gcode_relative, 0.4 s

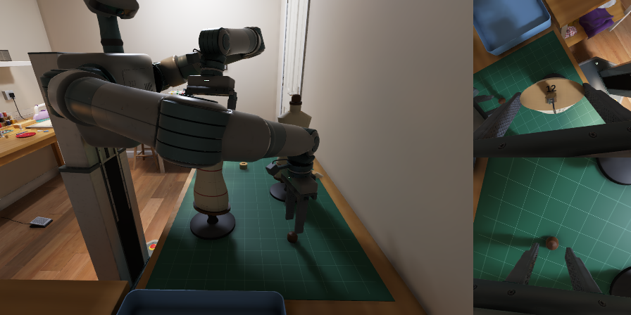R 654 -197 68, 0 0 -100, -34 94 -1, 54. L 389 -151 319, -8 -28 -96, -97 26 1, 122. Base. Camera 563 -780 528, -13 91 -40, 99 13 -2

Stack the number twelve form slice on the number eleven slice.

T2 G91 G1 X0.0 Y0.8 Z0.9 A-0.1 B-0.2 C0.0 S128.0
